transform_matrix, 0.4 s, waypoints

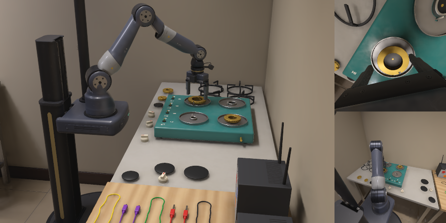R 514 211 944, 0 0 -100, 83 -56 0, 104. Base. Camera 650 -1717 1650, -14 91 -38, 99 15 0
matrix: 0.556 0.831 0.000 0.514 0.831 -0.556 0.002 0.211 0.002 -0.001 -1.000 0.944; gripper: 0.104
base: 0.000 0.000 0.000

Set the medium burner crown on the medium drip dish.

matrix: 0.530 0.848 0.000 0.429 0.848 -0.530 0.002 0.340 0.002 -0.001 -1.000 0.945; gripper: 0.080
